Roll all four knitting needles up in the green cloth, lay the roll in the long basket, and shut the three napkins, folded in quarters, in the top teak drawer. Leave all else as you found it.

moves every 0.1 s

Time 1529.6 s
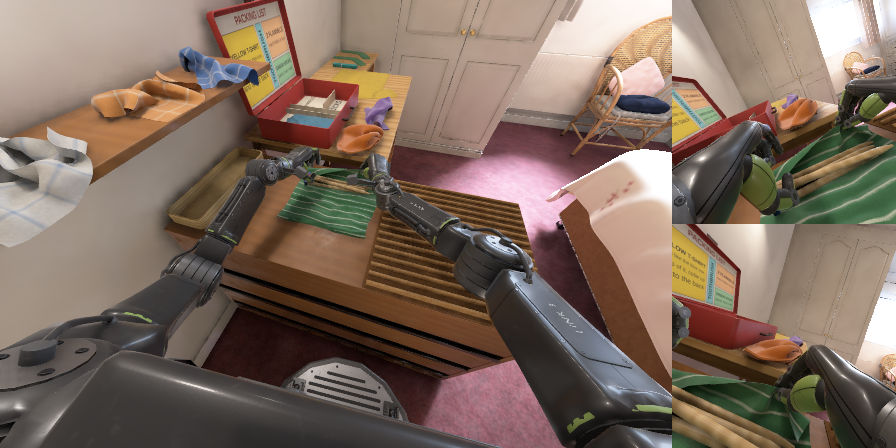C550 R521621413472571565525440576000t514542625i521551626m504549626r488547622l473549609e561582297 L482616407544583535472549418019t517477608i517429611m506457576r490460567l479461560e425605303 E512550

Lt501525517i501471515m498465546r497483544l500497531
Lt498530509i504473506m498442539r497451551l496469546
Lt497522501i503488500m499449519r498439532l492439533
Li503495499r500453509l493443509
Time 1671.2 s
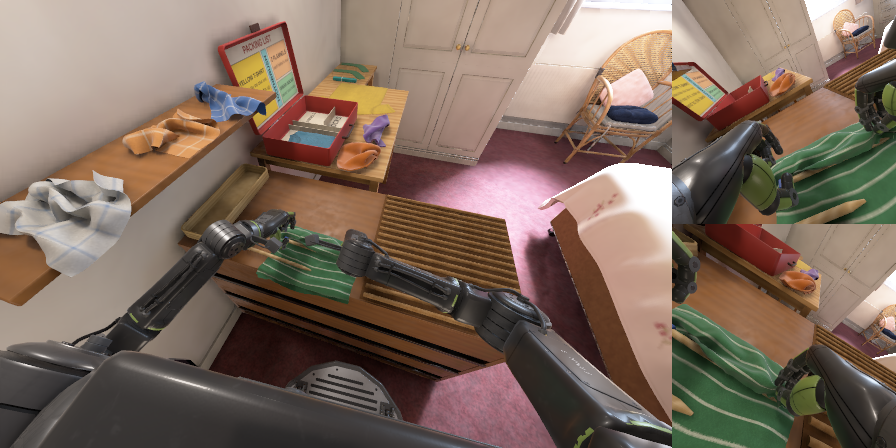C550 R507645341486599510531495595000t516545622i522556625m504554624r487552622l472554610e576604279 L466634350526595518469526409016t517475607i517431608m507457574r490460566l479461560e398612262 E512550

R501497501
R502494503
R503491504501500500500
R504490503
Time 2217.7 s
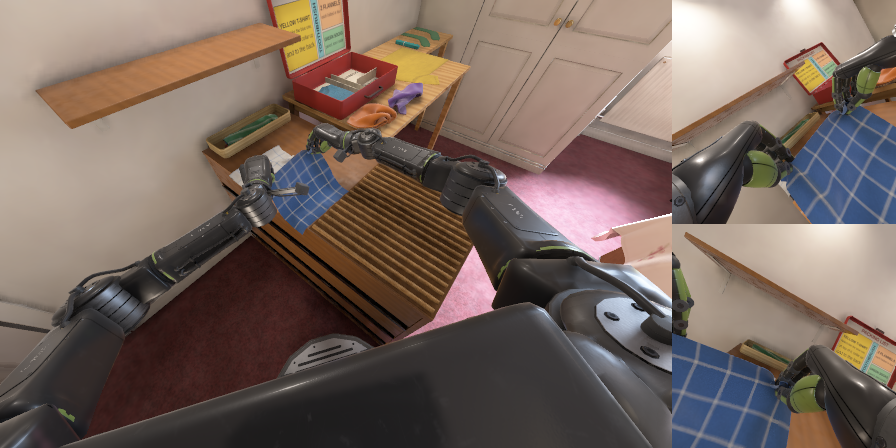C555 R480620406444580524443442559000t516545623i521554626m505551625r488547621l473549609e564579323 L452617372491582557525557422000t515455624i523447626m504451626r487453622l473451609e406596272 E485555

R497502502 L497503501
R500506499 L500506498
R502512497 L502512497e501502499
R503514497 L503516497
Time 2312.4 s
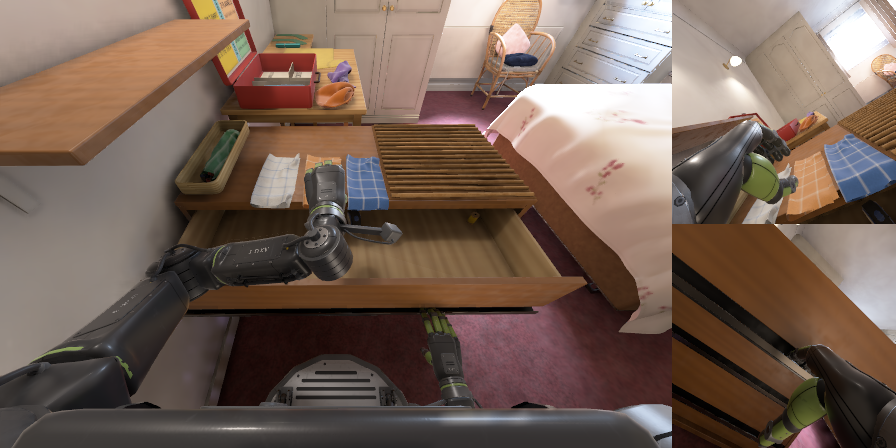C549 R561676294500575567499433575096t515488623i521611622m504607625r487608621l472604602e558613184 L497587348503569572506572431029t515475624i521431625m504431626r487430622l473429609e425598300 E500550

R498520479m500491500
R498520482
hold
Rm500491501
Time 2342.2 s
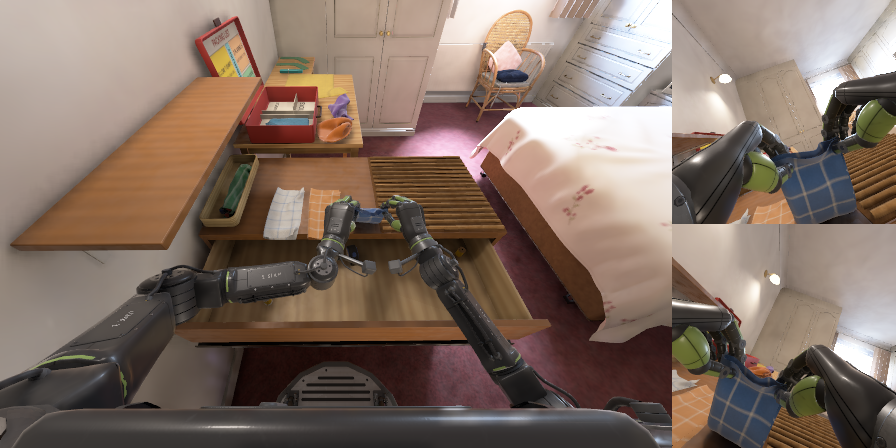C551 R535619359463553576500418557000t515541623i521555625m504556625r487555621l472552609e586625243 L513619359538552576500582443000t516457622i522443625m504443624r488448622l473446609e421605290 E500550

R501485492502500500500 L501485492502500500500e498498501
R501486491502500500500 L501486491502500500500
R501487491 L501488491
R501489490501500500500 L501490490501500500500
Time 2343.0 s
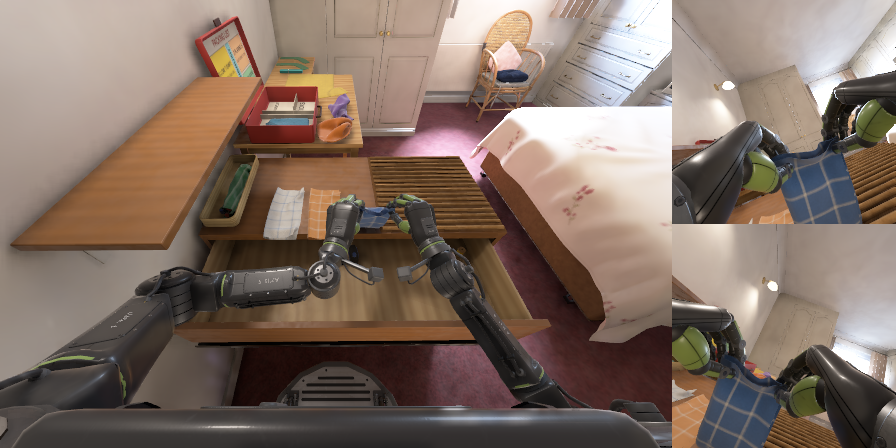C551 R537611351463551578501417555000t515541623i521555625m504556625r487555621l472552609e591623237 L515611351538551578500584445000t516457622i522443625m504443624r488448622l473446609e420605289 E500550

R504494485499499500500 L505494485499500500500e503501501
R505494484 L506495484e504501501
R506495484499500500500 L506495484499500500500
R506497485498500500500 L506497484498500500500
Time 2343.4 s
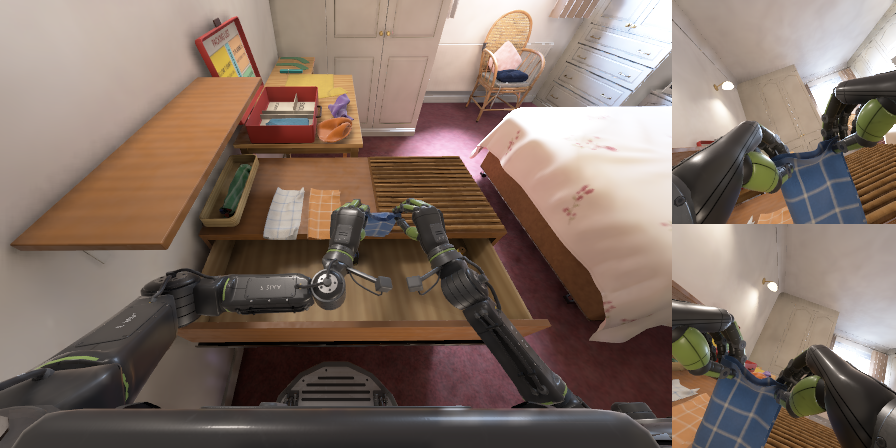C550 R543607346463552577501418557000t515541623i521555625m504556625r487555621l472552609e598618233 L521607345538552576499583444000t516457622i522443625m504443624r488448622l473446609e425604292 E500550

R506498485498500500500 L506498485498500500500
R507498486498500500500 L507499486498500500500
R507500487498500500500 L507500487498500500500
R507501488498500500500 L508501487498500500500
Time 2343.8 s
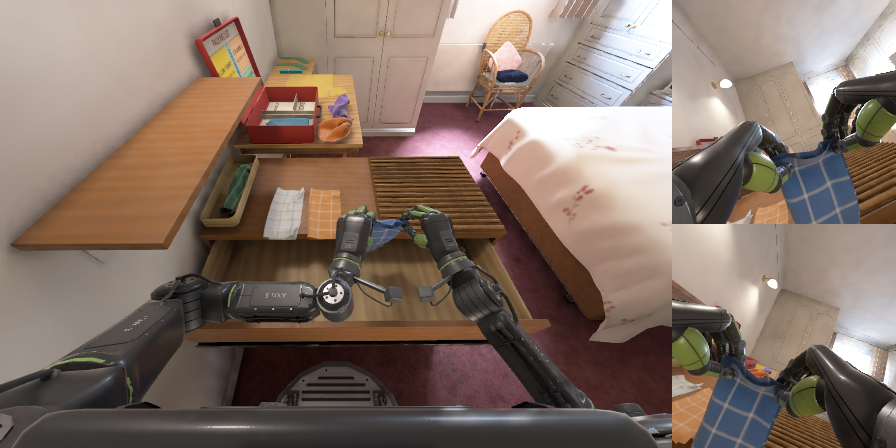C550 R546607340463555575501419559000t515540623i521555625m504556625r487555621l472552609e602615227 L524607340538555575499581441000t516457622i522443625m504443624r488448622l473446609e428606291 E500550

R507502487497500499500 L507502487497500500500
R508503488497500499500 L508502487497500500500e509503500
R508503488496500500500 L508503488496500500500
R508504488496500500500 L509504489496500500500
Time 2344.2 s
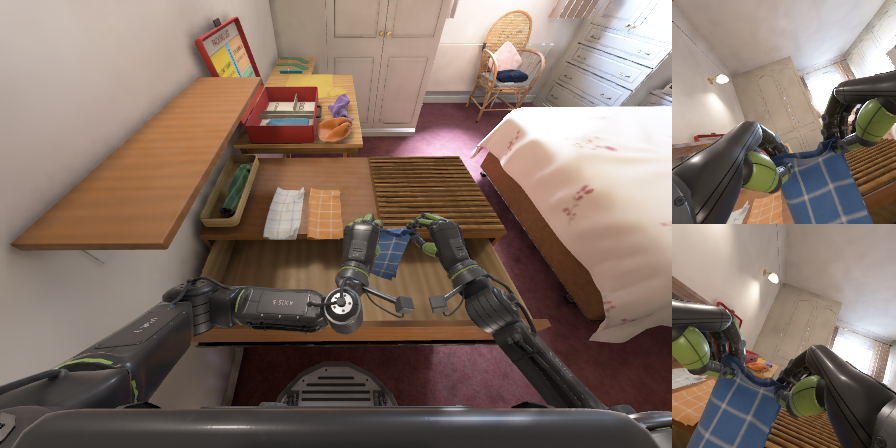C550 R550608335463559572501423563000t515540623i521555625m504556625r487555621l472552609e606610222 L528608334538559572499578437000t516457623i522443625m504443624r488448622l473446609e432608290 E500550

R508505488496500500500 L509505488496500500500
R509505489496500500500 L508506488496500500500
R509505489496500500500 L508506489496500500500
R508506489495500500500 L509506490495500500500
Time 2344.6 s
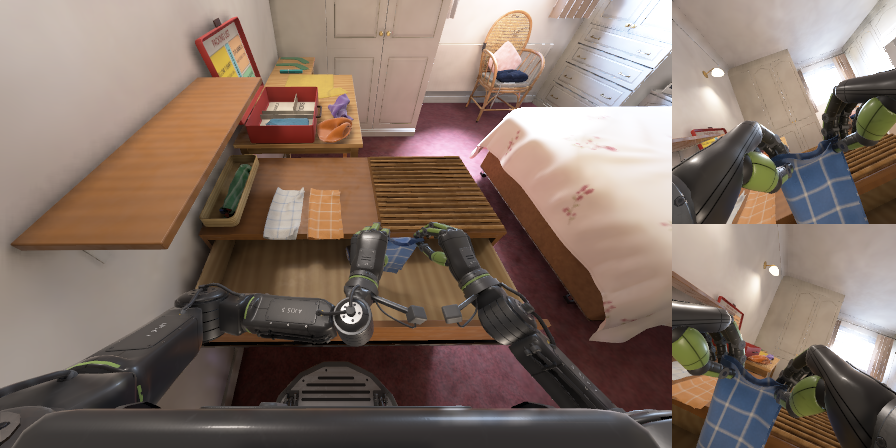C550 R554611329463563568501427568000t515540623i521555625m504556625r487555621l472552609e610605216 L532611329538563568499574432000t516457623i522443625m504443624r488448622l473446609e436611288 E500550

R508506490495500500500 L509506489495501500500
R508506490496500500500 L508506490496500500500
R508506490496500499500 L508506490496500500500e511503498
R508506491496500499500 L508506490496500500500e510502498
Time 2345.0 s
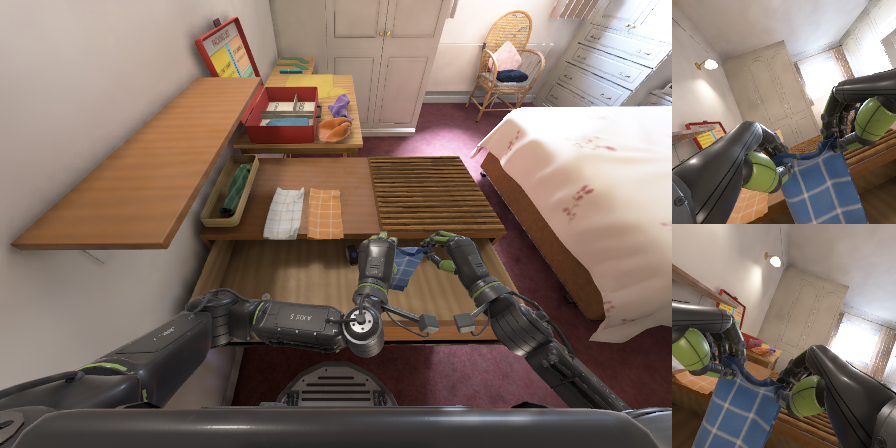C550 R558614325463567564500431573000t515540623i521555625m504556625r487555621l472552609e613600212 L536614324538567563499569428000t516457622i522443625m504443624r488448622l473446609e441613286 E500550

R507506491496500500500 L507505491496500499500
R507506491496500500500 L507506491496500500500
R506506491496500500500 L507506491496500500500
R507506491496500500500 L507506491496500500500
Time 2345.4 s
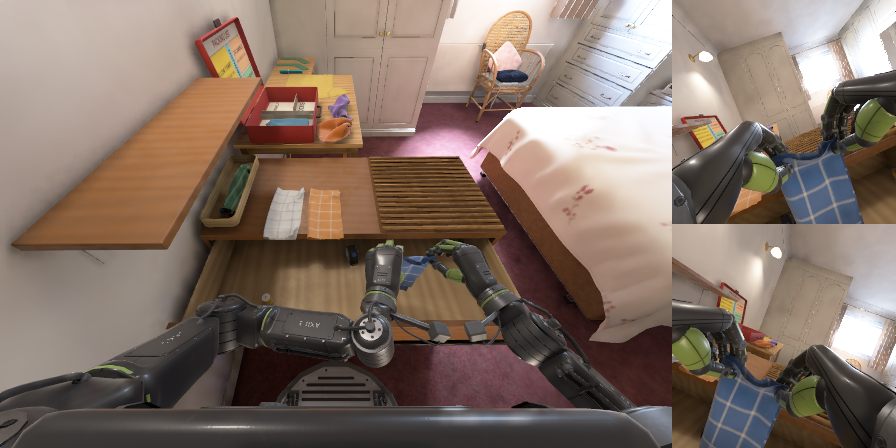C550 R561617321463571560501435576000t515540623i521555625m504556625r487555621l472552609e615595208 L539617321538570560499565424000t516457622i522443625m504443624r488448622l473446609e445615284 E500550

R507506491496500500500 L506507491496500500500
R507507491496500500500 L507507491496500500500
R507508492496500500500 L507508491496500500500
R507508492495500499500 L507508491495500500500
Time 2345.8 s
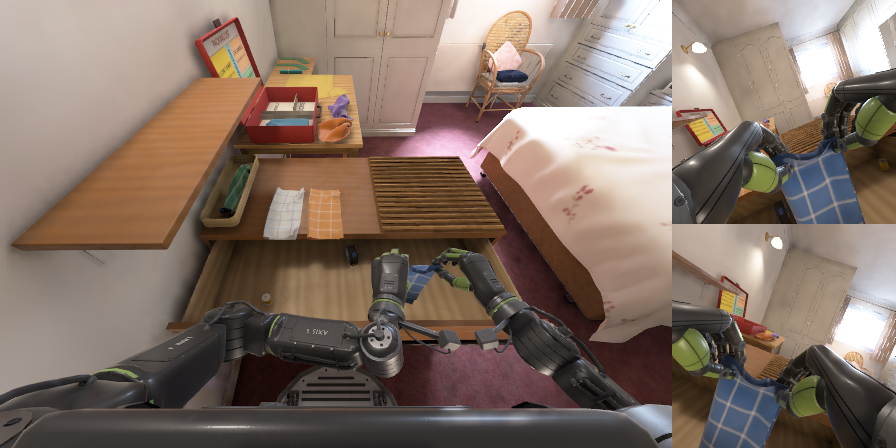C550 R565621316463574555501441580000t515540623i521555625m504556625r487555621l472552609e617590205 L542621316538574555499560420000t516457622i522443625m504443624r488448622l473446609e448617281 E500550

R506508492495500499500 L507507491495500499500
R506507492496500500500 L506507492496500500500
R506507492496500500500 L506508492496500500500e507501498
R506507493496500500500 L506507493496500500500
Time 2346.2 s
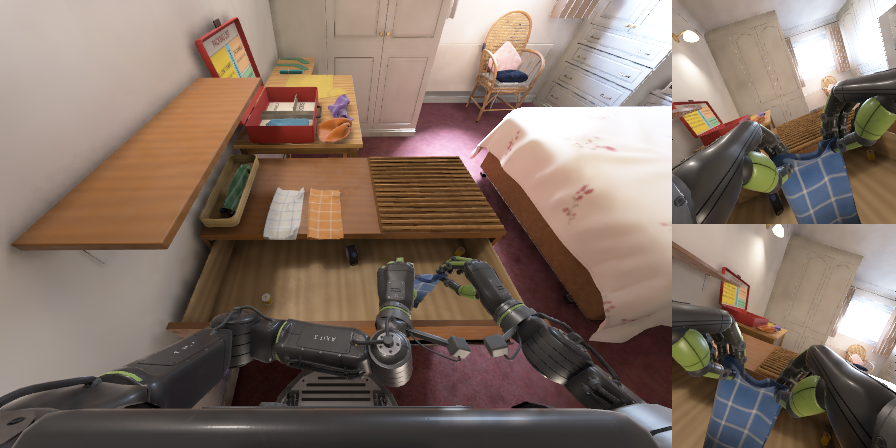C550 R568625313463578550501446584000t515540623i521555625m504556625r487555621l472552609e618585203 L546625312538578550499554416000t516457622i522443625m504443624r488448622l473446609e452618279 E500550

R505507494497500500500 L505506494497500500500
R505506495497500500500 L504506495497500500500
R504505495497500500500 L504505495
R502504496 L503504496498500500500
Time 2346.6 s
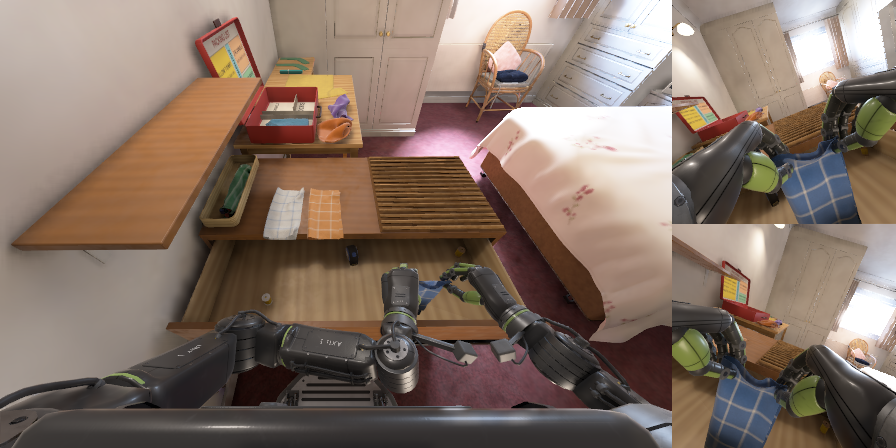C550 R570627310462580547501450586000t515540623i521555625m504556625r487555621l472552609e619582201 L548628309538580547499552414000t516457622i522443625m504443624r488448622l473446609e454619277 E500550

R502503497499500499500 L502503497498500500500
hold
R500500500499500500500
hold
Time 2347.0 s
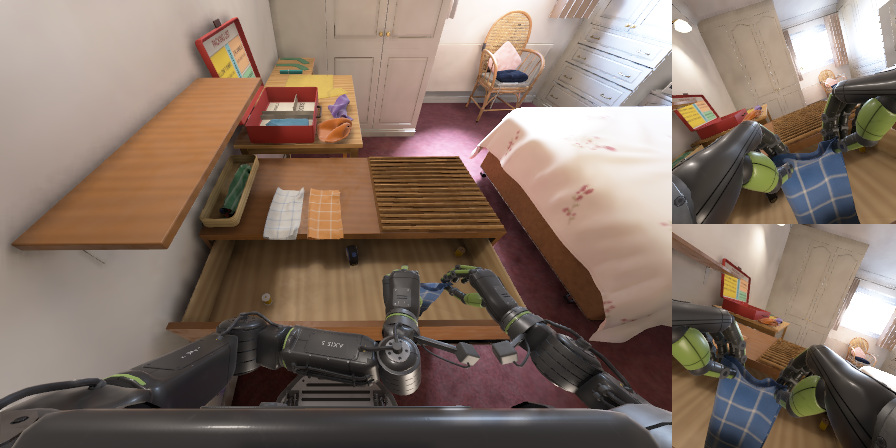C550 R570628309463580546501450587000t515540623i521555625m504556625r487555621l472552609e619581201 L548628309538580546499550414000t516457622i522443625m504443624r488448622l473446609e455619277 E500550

hold
hold
hold
R498499501 L499499501
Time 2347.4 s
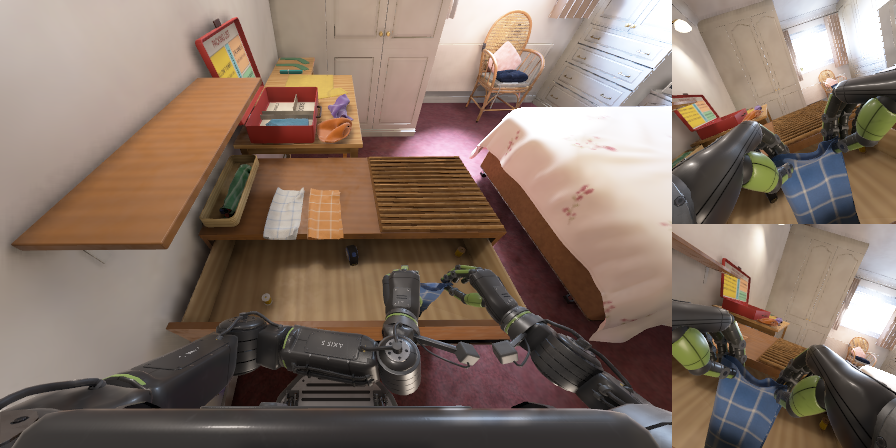C550 R571628309463580546501451587000t515540623i521555625m504556625r487555621l472552609e620581201 L548628309538580546499550414000t516457622i522443625m504443624r488448622l473446609e455619277 E500550

hold
hold
L499500501
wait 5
R499502500 L499502499499500500500
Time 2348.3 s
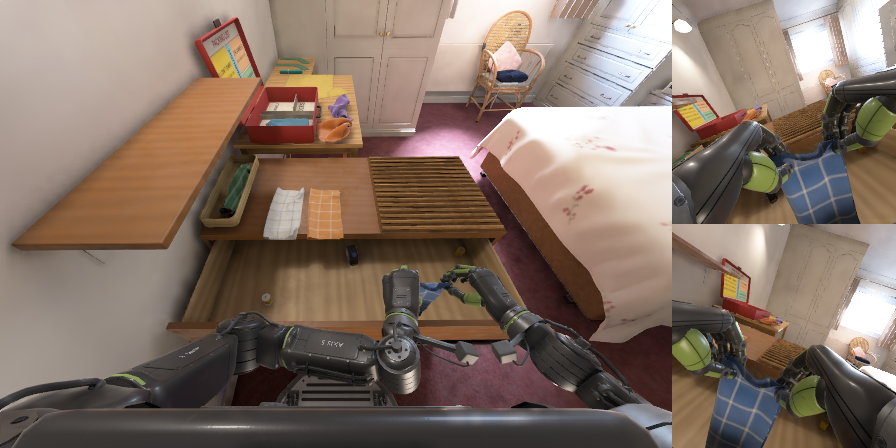C550 R570628309463580546501451587000t515540623i521555625m504556625r487555621l472552609e620581201 L548628309538580546499550414000t516457622i522443625m504443624r488448622l473446609e455619277 E500550

R499505499 L499505498
R499507498499500500500 L499507498499500500500
R500509497498500500500 L499508497
R500509497 L499509497498500499500
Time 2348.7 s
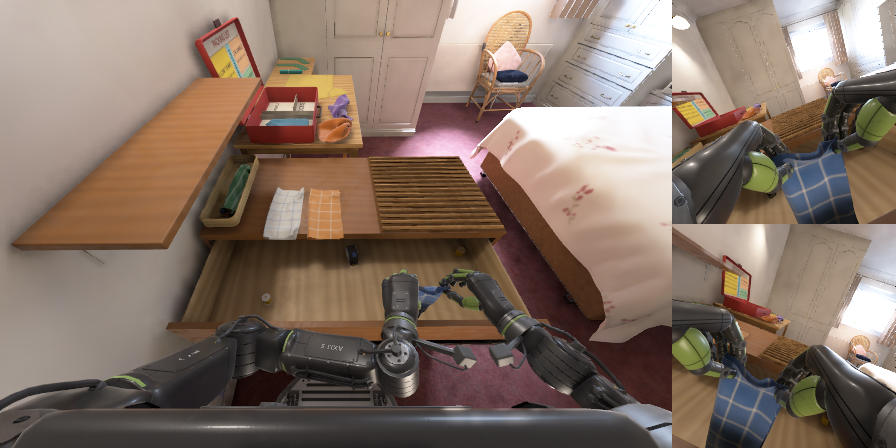C550 R570632308462581545501452588000t515540623i521555625m504556625r487555621l472552609e619583201 L548632308538581545499549413000t516457622i522443625m504443624r488448622l473446609e454620275 E500550

R499509497499500500500 L499509497
R499508498498500500500 L499509498499500500500
R499508499 L499508499499500500500
R499507502 L499507501
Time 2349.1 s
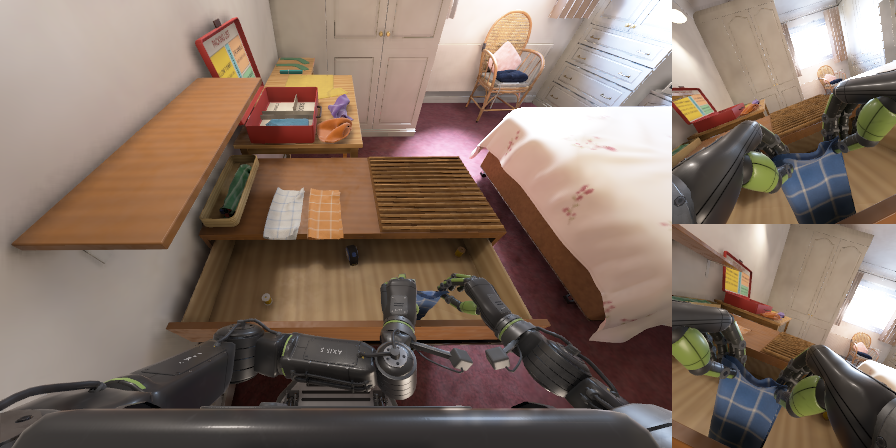C550 R570636307462582543501453589000t515540623i521555625m504556625r487555621l472552609e618584200 L548636307538582543499547412000t516457622i522443625m504443624r488448622l473446609e453621274 E500550

R499506504 L499506504499500500500
R499505506499500499500 L500505507e500497505
R500505510 L500505510
R499505512 L499505512
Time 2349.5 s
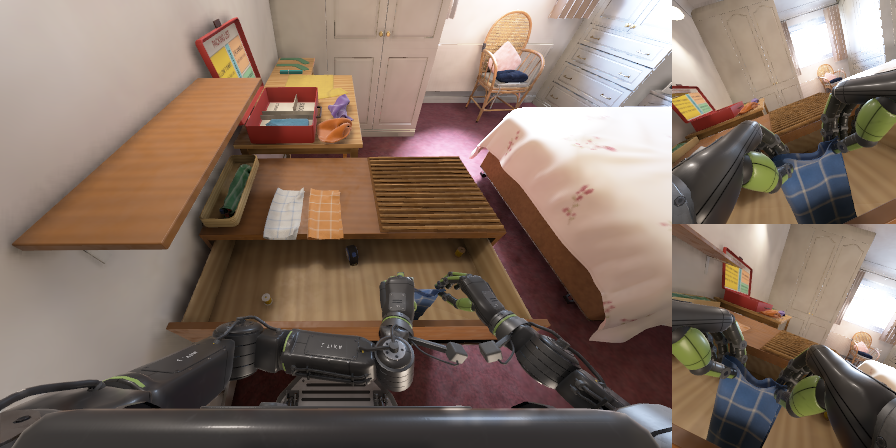C550 R570638310463582543500454589000t515540623i521555625m504556625r487555621l472552609e618586203 L548638309538582543499547412000t516457622i522443625m504443624r488448622l473446609e453620275 E500550

R499504514 L499504514499500500500
R500504515 L499504515
R500504516499500500500 L499504516
R499504516 L499504517
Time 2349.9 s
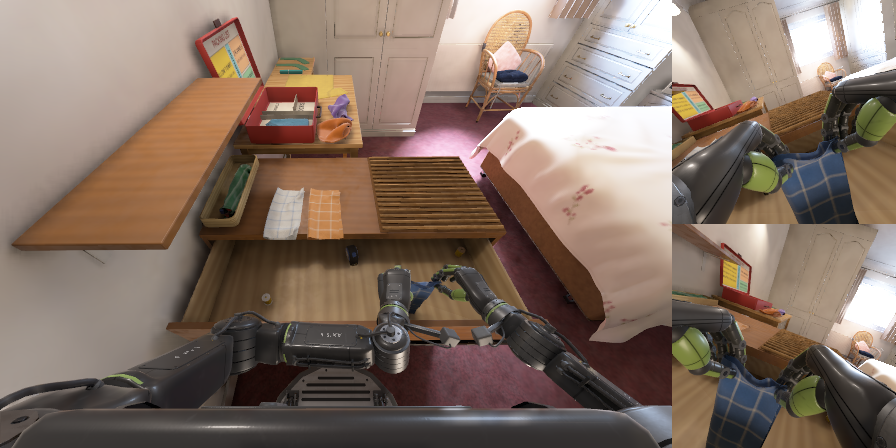C550 R570641317463583542501455589000t515540623i521555625m504556625r487555621l472552609e620589210 L548641316538582542499546411000t516457622i522443625m504443624r488448622l473446609e452619276 E500550

R499504516 L499504517
R499505516 L499505516e500496508
R500505515 L499505514
R500505514 L499505514499500500500
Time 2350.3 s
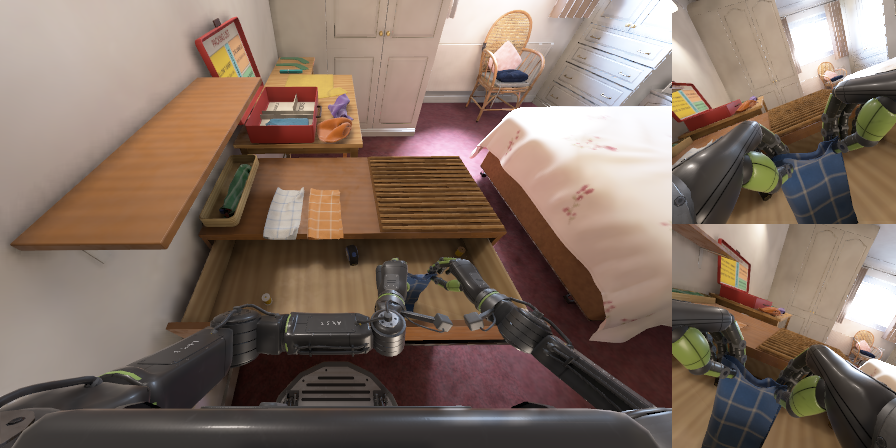C550 R571643323463583542501455589000t515540623i521555625m504556625r487555621l472552609e620592217 L548643323538582542499546411000t516457622i522443625m504443624r488448622l473446609e452618279 E500550

R499505513 L499504513
R499505513 L499505513
R499505513499500500500 L499506513
R500505514 L499506514
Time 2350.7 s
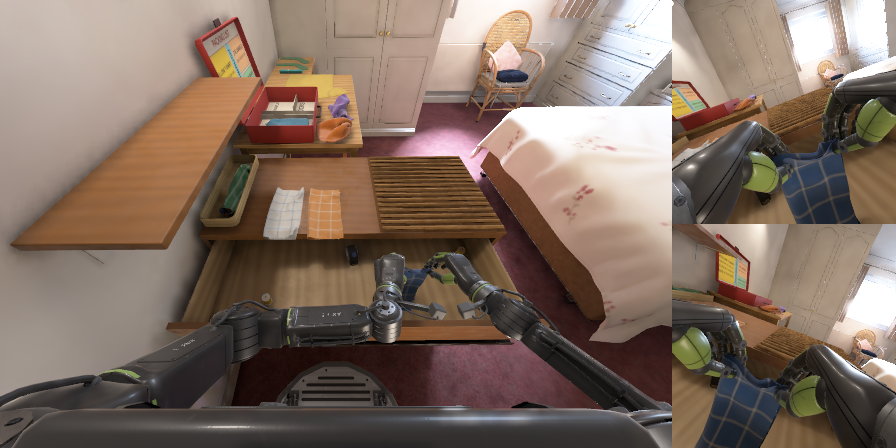C550 R570646329462583541501456590000t515540623i521555625m504556625r487555621l472552609e620594223 L548646329538583541499545411000t516457622i522443625m504443624r488448622l473446609e452617280 E500550

R500506514 L499506514
R499506513 L500505514
R499505513 L499505513499500500500e502495507
R500505513 L499505513
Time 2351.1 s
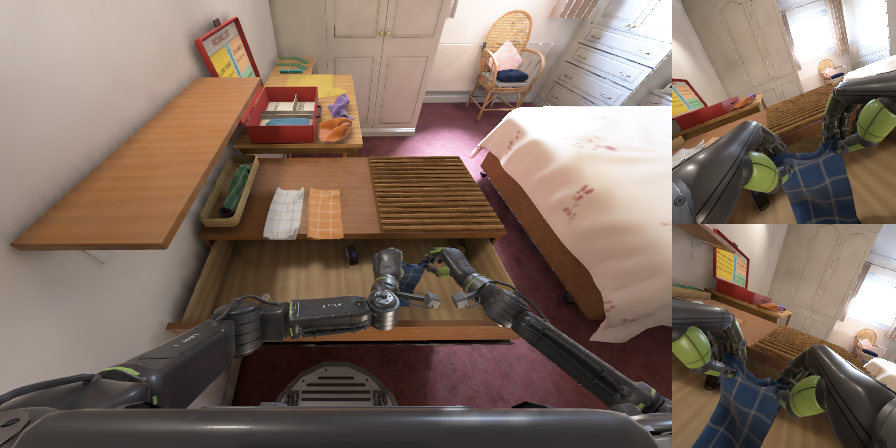C550 R571649335462583541501456590000t515540623i521555625m504556625r487555621l472552609e620596229 L548649335538583541499544410000t516457622i522443625m504443624r488448622l473446609e453615282 E500550

R500505513499501500500 L499505513
R499505513 L499504513
R499504512500500499500 L499504512
R499504512 L499505511e503494506
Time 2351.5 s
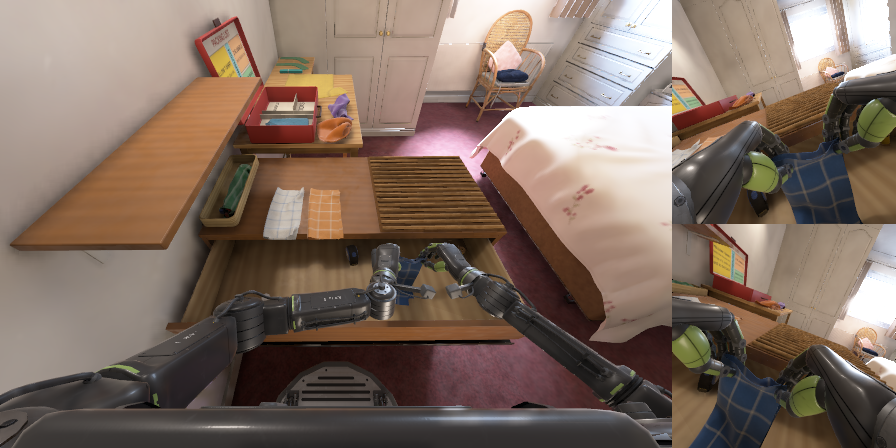C550 R571652341463584541501456590000t515540623i521555625m504556625r487555621l472552609e619598234 L549651340538583541499544410000t516457622i522443625m504443624r488448622l473446609e454614284 E500550

R499503512500500500500 L499504511499500499500e503492509
R499504512 L499504512e503492510
R500504512499500500500 L499504512e504493509
R500504512 L499503512
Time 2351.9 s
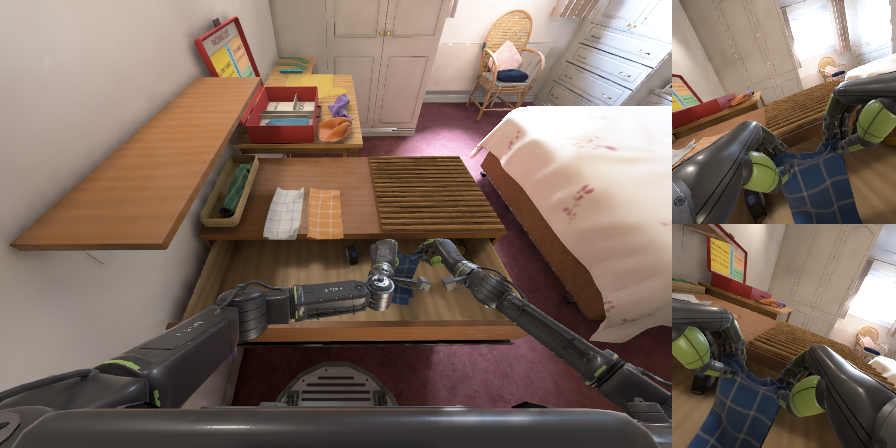C550 R571654346462584540501457590000t515540623i521555625m504556625r487555621l472552609e618599240 L549654346538583540499543410000t516457622i522443625m504443624r488448622l473446609e455611288 E500550

R500503512 L500503512
R499503511 L500503512499500500500
R499502510 L499503511
R499502509 L498503509
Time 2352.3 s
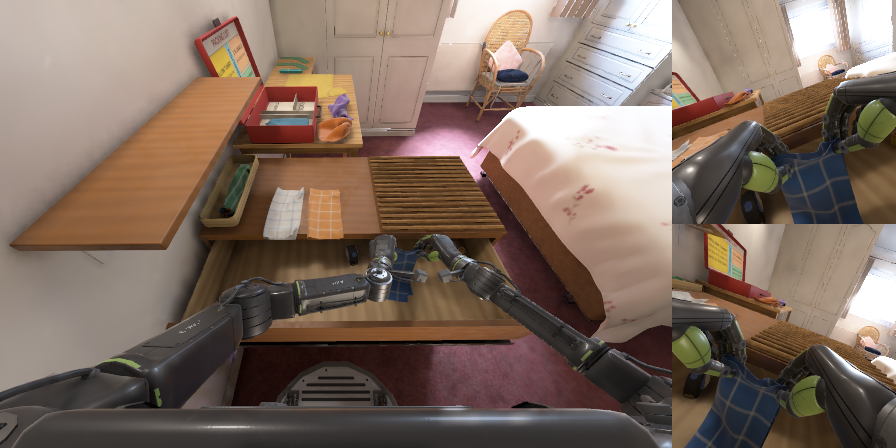C551 R567658350462584539500457590000t515540623i521555625m504556625r487555621l472552609e615602245 L545658350538584539500542409000t516457622i522443625m504443624r488448622l473446609e455612287 E500550

R499502508 L499502508
R500501506499500499500 L500501506
R500501504 L500500505
R500500503 L499499502
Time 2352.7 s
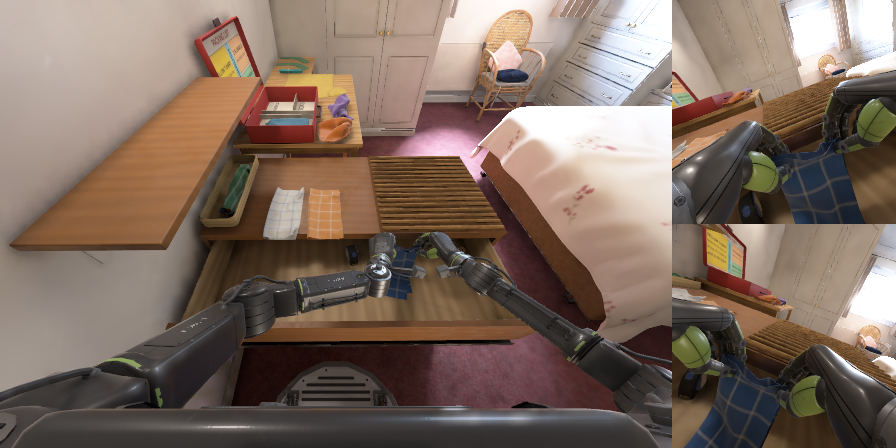C551 R567659353463584538500458591000t515540623i521555625m504556625r487555621l472552609e614601248 L545659353538584539500543409000t516457622i522443625m504443624r488448622l473446609e456611287 E500550

hold
hold
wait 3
R499498498
L499499498
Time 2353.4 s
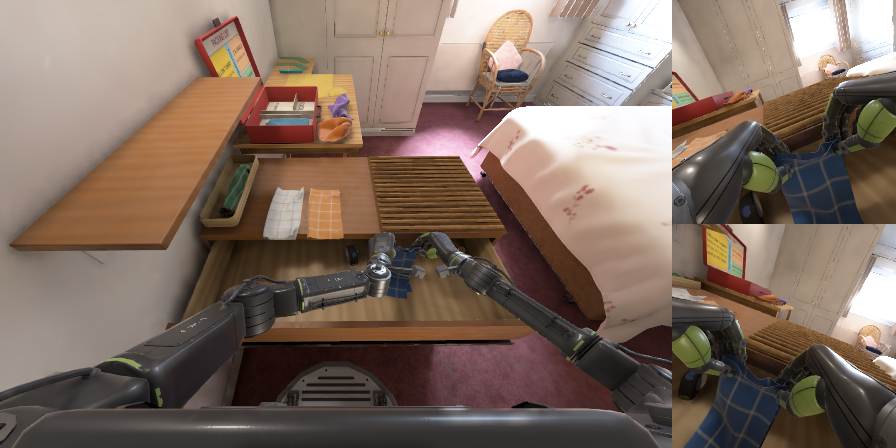C551 R567659353463584538500458591000t515540623i521555625m504556625r487555621l472552609e614602248 L545659353538584539500543409000t516457622i522443625m504443624r488448622l473446609e456611287 E500550

R500498499
hold
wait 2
R499497500501500500500 L500497500
R500496500 L500495501501500500500
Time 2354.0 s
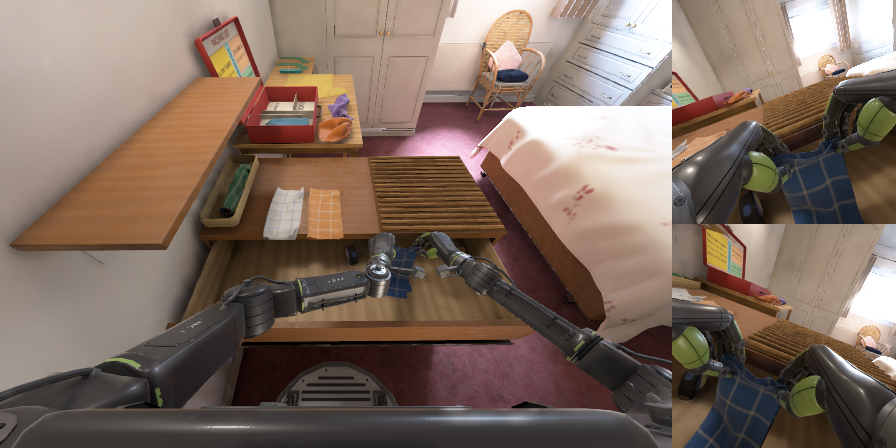C551 R567659353463584539500458591000t515540623i521555625m504556625r487555621l472552609e614602248 L545659352538584539500542409000t516457622i522443625m504443624r488448622l473446609e456611287 E500550

R500495501502500500500 L500494501502500500500
R500494501502500500500 L500494501502500500500
R500494501502500500500 L501494502502500500500
R500493502503500500500 L501493502503500500500
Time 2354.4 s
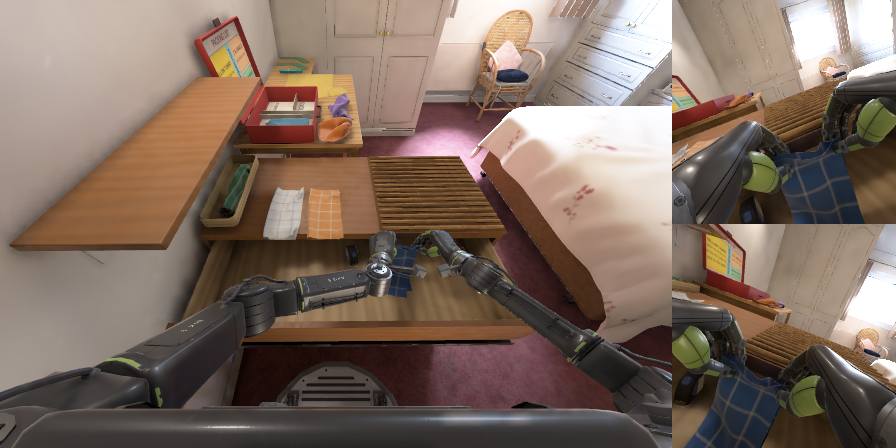C551 R568657354462583541500456590000t515540623i521555625m504556625r487555621l472552609e614602248 L546657353538583541500545410000t516457622i522443625m504443624r488448622l473446609e456611287 E500550

R500494502503500500500 L500493502503500500500
R500493502503500500500 L500494502503500500500
R500493502 L499494502
R500494501502500500500 L500494501502500500500e501496503
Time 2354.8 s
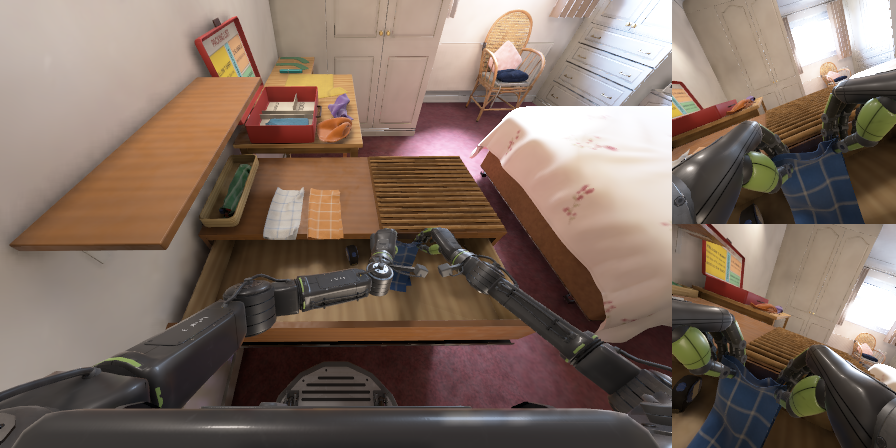C551 R568655355462581544500452588000t515540623i521555625m504556625r487555621l472552609e613603247 L546655355537581545500548412000t516457622i522443625m504443624r488448622l473446609e457610288 E500550

R500495501 L500495501
R499497500501500500500 L500496501501500500500
R500498500501500500500 L499498500501500500500
hold
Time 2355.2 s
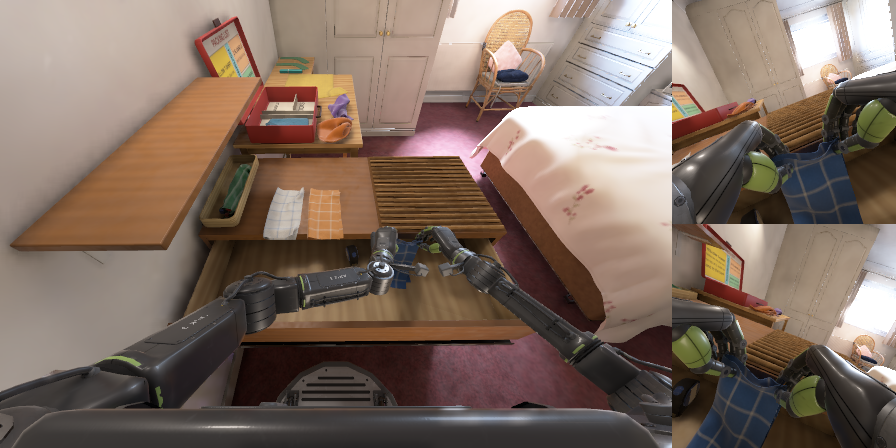C551 R568654356462581546500451587000t515540623i521555625m504556625r487555621l472552609e613603246 L546653355537580546500550413000t516457622i522443625m504443624r488448622l473446609e457609288 E500550

hold
R499498499
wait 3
R498502500 L498502499
R497506500501500500500 L498506499501500500500
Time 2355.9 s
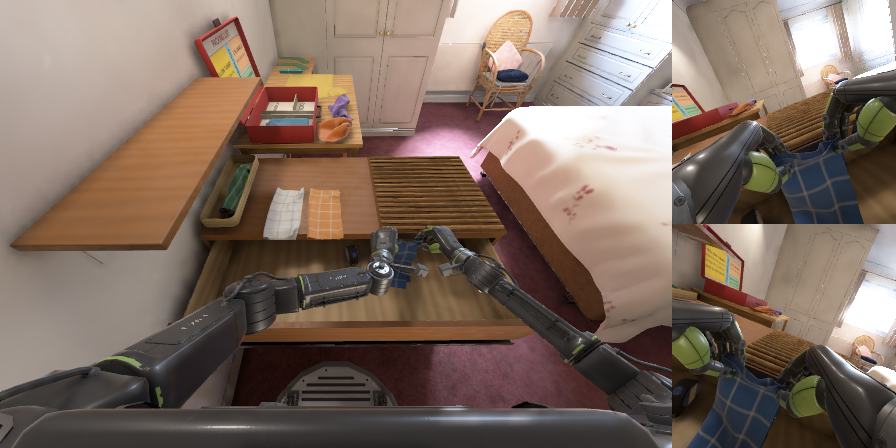C551 R568654356462580546500451587000t515540623i521555625m504556625r487555621l472552609e612604247 L546654355537580546500550414000t516457622i522443625m504443624r488448622l473446609e457610288 E500550

R496508500502500500500 L497509500
R496509500 L497509500502500500500
R497511500502500500500 L496510500
R496511500502500500500 L497511499
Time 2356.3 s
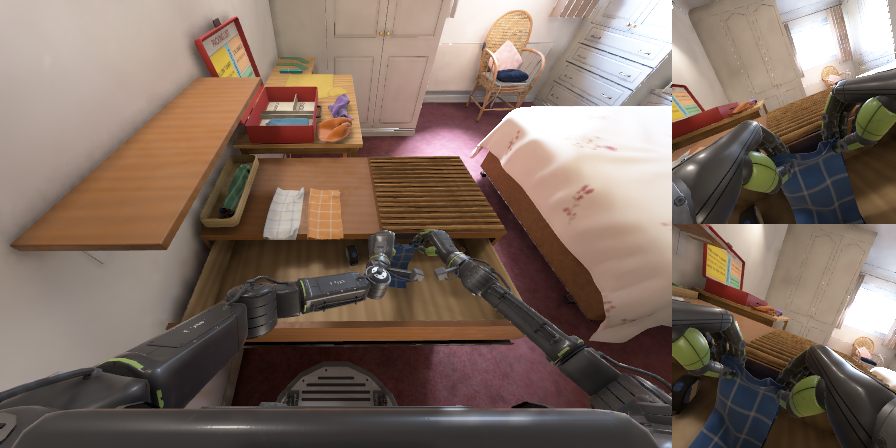C551 R567659356462579548500448586000t515540623i521555625m504556625r487555621l472552609e608608246 L545659356537579548500552415000t516457622i522443625m504443624r488448622l473446609e457611287 E500550

R497511499 L497511499501500499500
R498510499 L498510499
R499510499 L499509500
R499509500 L499508500
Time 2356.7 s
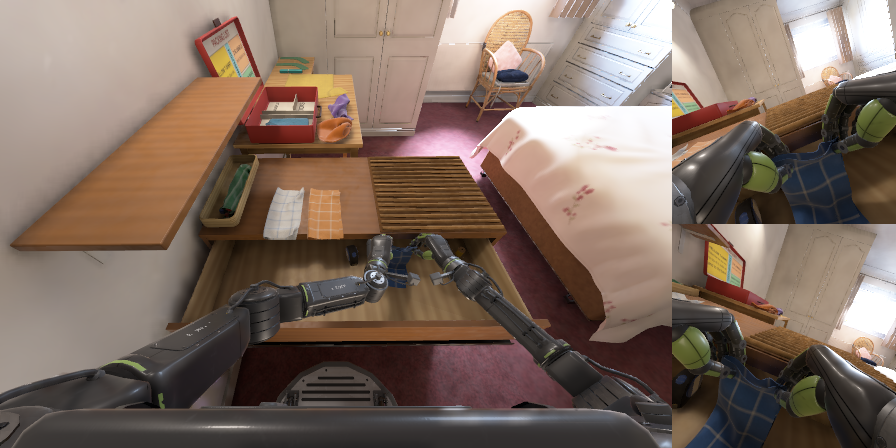C551 R566664356462579548500448585000t515540623i521555625m504556625r487555621l472552609e605612246 L545664356538579549500553415000t516457622i522443625m504443624r488448622l473446609e459612285 E500550

R499508500 L499509499
R499509499 L499509499499500500500
R499509499499500500500 L499509499
R499509500498500500500 L499509500499500500500
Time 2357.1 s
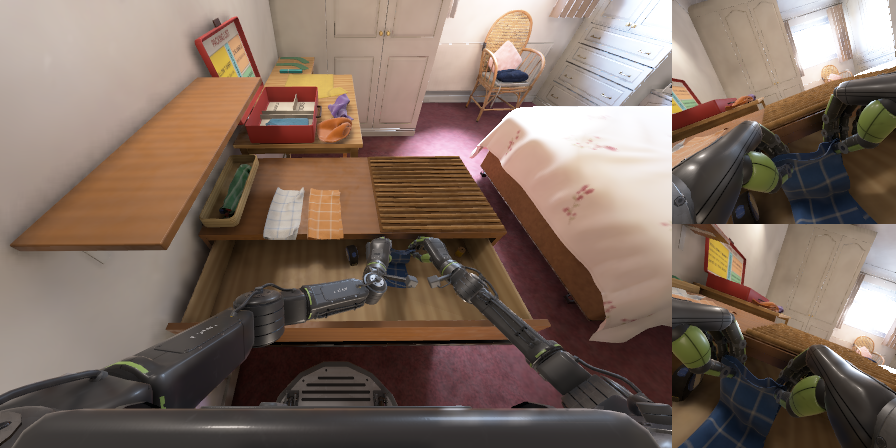C551 R566668356462579548500448586000t515540623i521555625m504556625r487555621l472552609e603613246 L544668356538579548500552414000t516457622i522443625m504443624r488448622l473446609e462613284 E500550

R500507500 L499508500499500500500
R500506500499500499500 L499506500499500500500
R500504500 L500505499499500500500
R499503499499500500500 L500504499
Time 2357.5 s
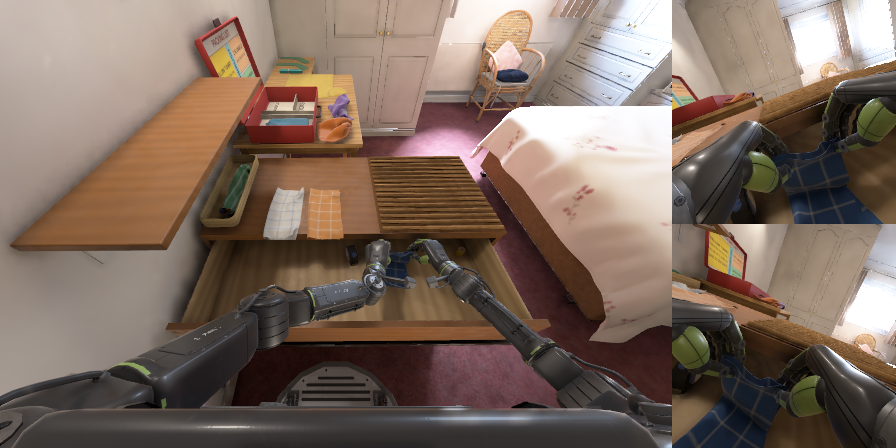C551 R566672356462580546500450587000t515540623i521555625m504556625r487555621l472552609e602614248 L544672356538580547500550414000t516457622i522443625m504443624r488448622l473446609e464613283 E500550

hold
hold
R500499500
hold
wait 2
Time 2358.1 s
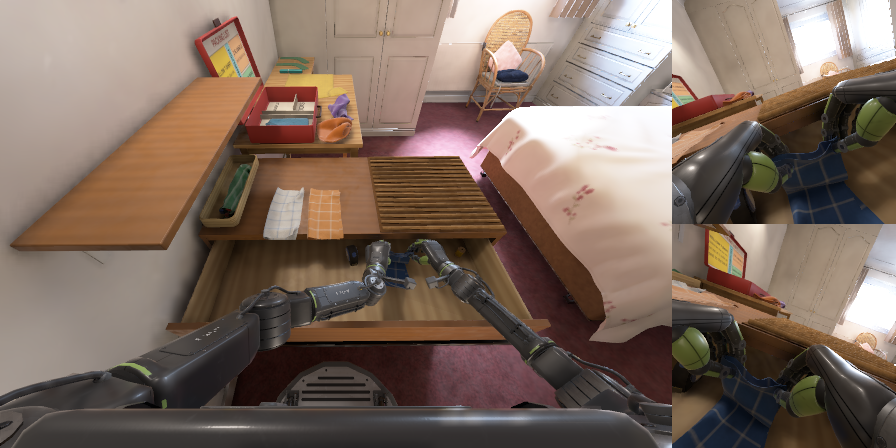C551 R566673356462580546500451587000t515540623i521555625m504556625r487555621l472552609e602614248 L544672356538580546500550414000t516457622i522443625m504443624r488448622l473446609e464612282 E500550

R499501498499500500500 L499501498498500500500
R499504497497500500500 L498504497497500500500
R499506496496500500500 L498507497496500500500
R499507496495500500500 L498508496495500500500
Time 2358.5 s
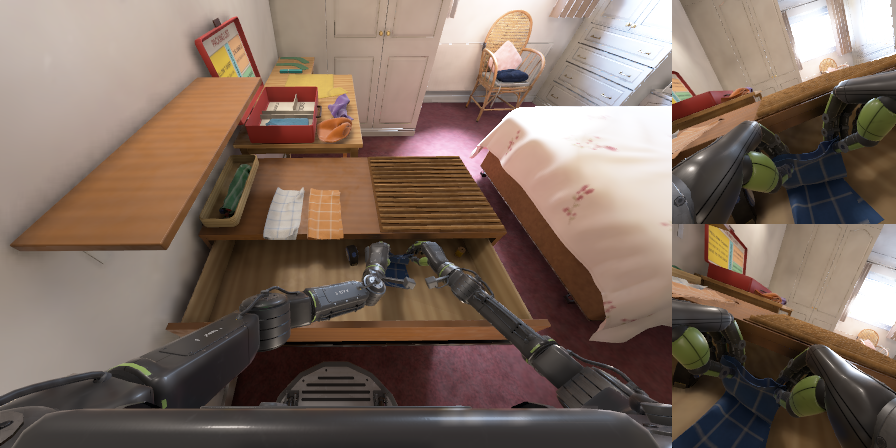C551 R566675355462582543500454589000t515540623i521555625m504556625r487555621l472552609e602613249 L544675355537582543500547412000t516457622i522443625m504443624r488448622l473446609e464613282 E500550

R498508496494500499500 L499508495494500500500e501498502
R498509495494500499500 L499509495494500500500
R498508495494500500500 L499508496494500500500
R499508495494500500500 L498507495494500500500
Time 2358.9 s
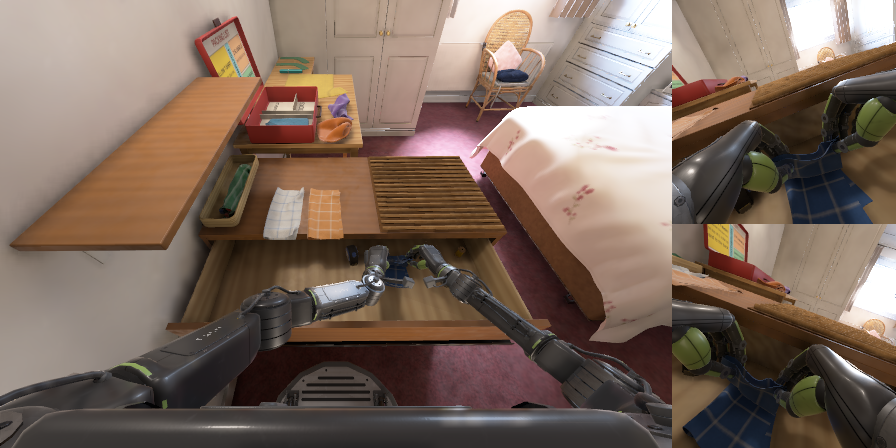C551 R565679353462586535500462593000t515540623i521555625m504556625r487555621l472552609e604611252 L544679353537586536500539408000t516457622i522443625m504443624r488448622l473446609e465612282 E500550

R499507495494500500500 L498507495495500500500
R499506495494500500500 L498507495495500500500
R499505495495500500500 L499506494494500500500
R498506494494500500500 L499505494494500500500
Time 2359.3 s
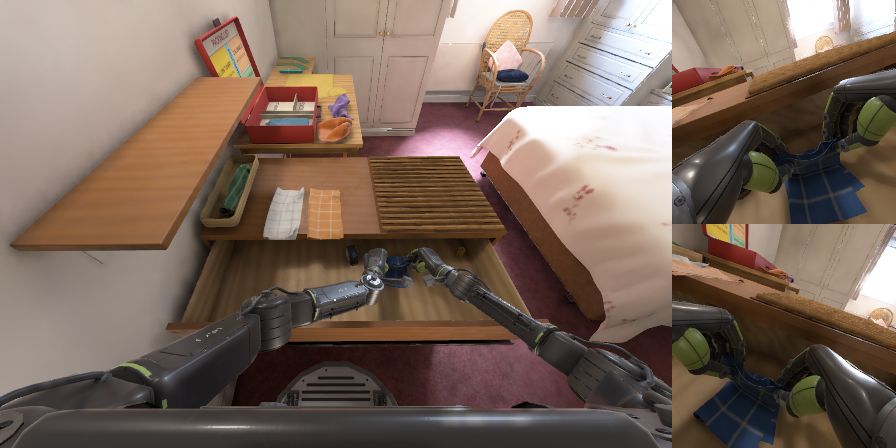C551 R565682351462588528500470595000t515540623i521555625m504556625r487555621l472552609e606608255 L543683351537588528500531405000t516457622i522443625m504443624r488448622l473446609e465613282 E500550

R498506494494500499500 L498505494494500500500
R499505494494500499500 L498505494494500499500
R499505494494500500500 L499505495494500499500
R499505495495500500500 L499506495495500500500
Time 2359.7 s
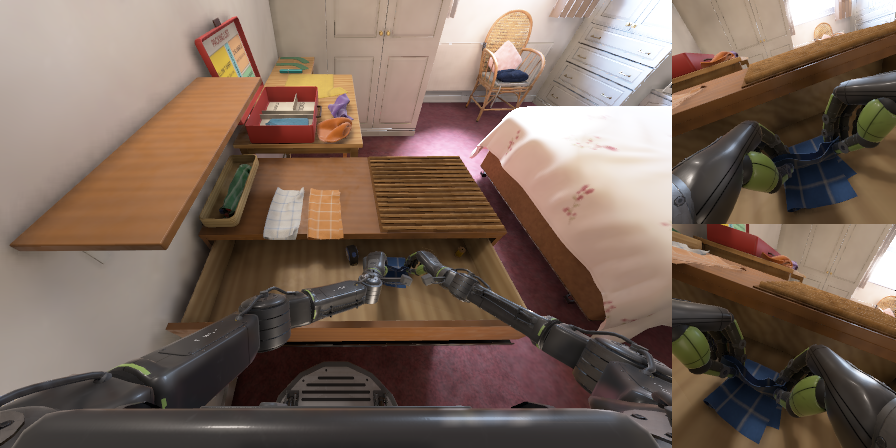C551 R565686348462591519500479598000t515540623i521555625m504556625r487555621l472552609e608604259 L543686348538590520500522402000t516457622i522443625m504443624r488448622l473446609e464613282 E500550

R499505495495500500500 L499505495495500500500
R500505494494500500500 L499505494494500500500
R500505494494500500500 L499505494495500500500
R500506494495500500500 L499506495495500500500
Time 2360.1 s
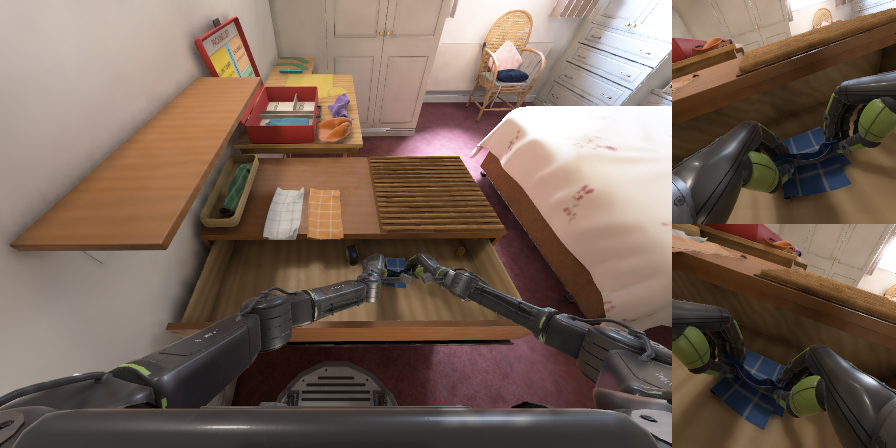C551 R565689346462592512500487599000t515540623i521555625m504556625r487555621l472552609e609601263 L543689346538592513500514401000t516457622i522443625m504443624r488448622l473446609e465613282 E500550

R499504495496500500500 L499505495496501500500
R499502497497500499500 L500502496497500500500
R499501498 L499501498498500500500
hold
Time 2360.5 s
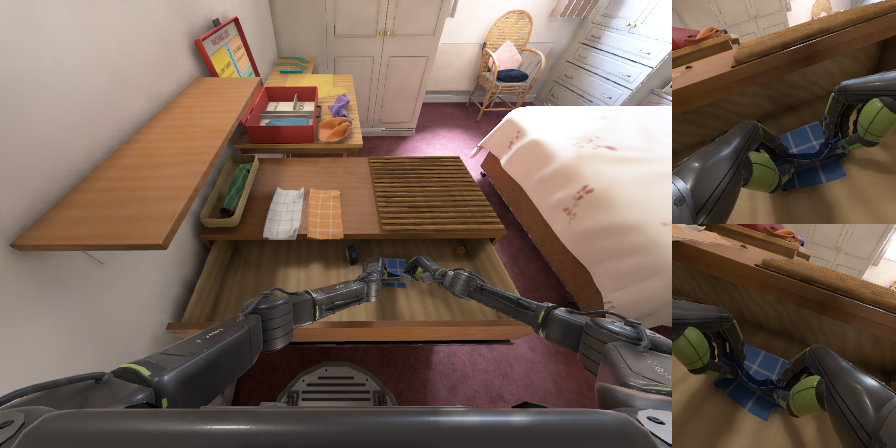C551 R565690345463592508500492600000t515540623i521555625m504556625r487555621l472552609e609600265 L543691344538592508500509400000t516457622i522443625m504443624r488448622l473446609e466613281 E500550

hold
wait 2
Lt501486494
R499498498t500502499i500498499m500500499r500502500l500503500 L499498498501500500500t500493497i499506497m501502499r500498500l499498500
R499498497501500500500t500497500i500502500m500502500r500504501l500506500 Lt499503501i499501500m501499501r500494500l499494500
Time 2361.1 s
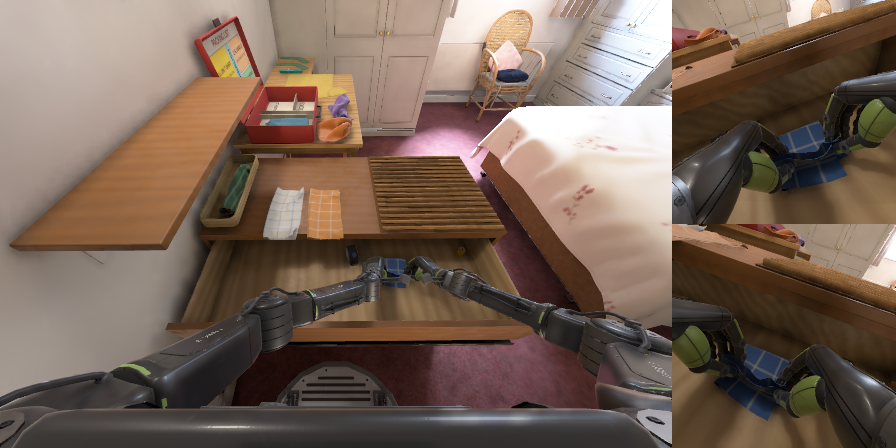C551 R565690344463592508500492600001t515540623i521555625m504556625r487556621l472554609e609600265 L543690344538592509500509400000t516457622i521443625m504443625r488446622l473445609e465613281 E500550

Rt500492501i500506500m500506500r500507501l500508500 L500499497501500500500t499511502i500495500m500495501r500492499l499491500
R500498498501500500500t500491501i500507500l500507500 L500498497t499512502r500493500
R500498497t500492501i500507501m500506501r500505500l500508500 L500498497t499510501i500494500m500495500r500494500l500494500
R500498497m500504500r500503500l500506500 L499498497t500505500i500496500m500497500r500496500l501496500
